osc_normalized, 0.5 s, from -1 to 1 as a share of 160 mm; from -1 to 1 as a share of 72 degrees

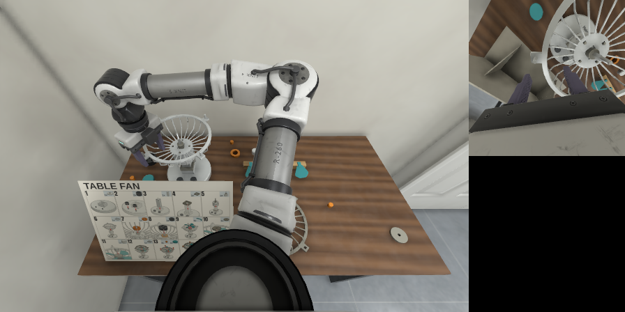R 606 252 254, 0 0 -100, 87 -49 0, 64. Base. Head 0 52. Camera 246 0 699, 62 0 -78, 0 -100 0

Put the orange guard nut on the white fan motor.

[0.363, -0.445, 0.123, 0.002, -0.001, 0.067, -0.15, 0.000, 0.000, 0.000, 0.000, 0.000]
